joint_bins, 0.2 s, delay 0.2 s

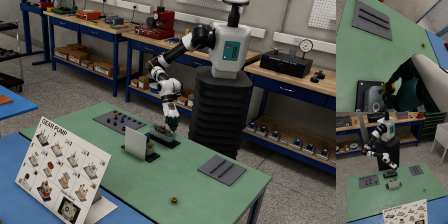R joints -26 47 128 39 -54 2, 336 -305 100, 2 0 -100, 91 42 2, 11, tips 15 29 125, 15 65 126, 7 45 63, -10 43 56, -22 42 51. Torso joints 451. Base. Camera 1852 -405 905, -90 4 -43, 0 100 9

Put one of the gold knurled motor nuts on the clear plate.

128 128 127 128 128 127 0 128 128 128 128 128 128 128 128 128 128 128 128 128 128 128 128 128 128 128
